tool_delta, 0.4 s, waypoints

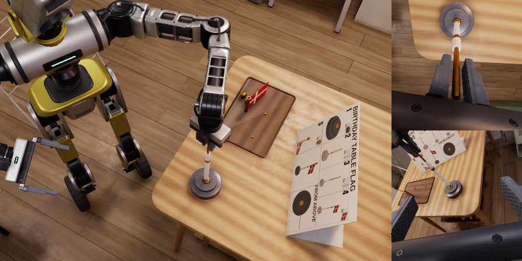R -357 1026 464, 91 40 -6, -19 30 -93, 110. L 46 1117 590, 0 100 -1, 78 0 -63, 16. Camera 1434, 1 87 50, 100 -1 0

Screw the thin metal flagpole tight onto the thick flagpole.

R500500500500500500500 L500500500500500458484
